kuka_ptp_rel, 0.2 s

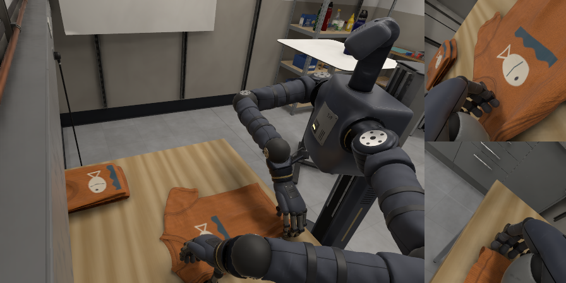R joints 80 -15 -91 90 89 -55 -15, 256 269 24, 0 0 -100, -46 89 0, 56, tips 15 11 125, 21 82 126, 4 82 125, -13 83 122, -28 84 109. L joints 55 83 -59 93 113 -57 -67, 504 440 31, 19 9 -98, -46 89 0, 56, tips 15 -11 124, 21 -82 125, 4 -82 125, -13 -83 122, -28 -84 109. Torso joints 550. Base. Camera 545 794 637, -5 -83 -55, -99 0 11

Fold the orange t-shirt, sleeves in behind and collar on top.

R: PTP_REL {A1 0.02, A2 -0.40, A3 0.07, A4 -0.40, A5 0.02, A6 -0.07, A7 0.00}
R: GRIP(55.8)
L: PTP_REL {A1 -0.03, A2 0.14, A3 0.03, A4 -0.06, A5 0.18, A6 -0.06, A7 -0.21}
L: GRIP(55.4)
